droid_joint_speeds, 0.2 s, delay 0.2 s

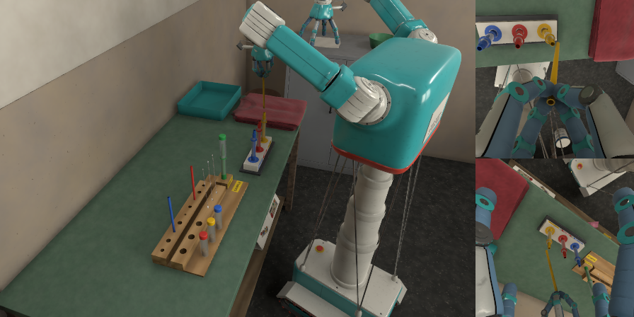R joints 113 51 -67 103 122 -101 -19, 359 -110 477, 0 0 -100, -19 98 0, 126, tips 0 -73 123, 72 0 123, 0 72 123, -72 0 123. L joints 119 44 -104 91 -53 63 34, 478 73 366, 7 -19 -98, 90 -41 14, 1, tips 0 5 122, 9 0 122, 0 -9 123, -5 0 122. Torso joints 506. Base. Camera -255 1131 903, 51 -63 -59, -78 -63 -1

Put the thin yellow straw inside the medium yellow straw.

[0.00, 0.00, 0.00, 0.00, 0.00, 0.00, 0.01, 0.00, 0.000, 0.000, 0.000, 0.000, 0.000, 0.000, 0.000, 0.000, 0.000, 0.000, 0.000, 0.000, -0.02, 0.09, -0.04, 0.18, -0.07, -0.10, 0.06, 1.00, 0.000, 0.000, 0.000, -0.005, 0.000, -0.003, 0.000, 0.000, 0.000, 0.006, 0.000, -0.004, 0.000, 0.000, 0.000, 0.00]
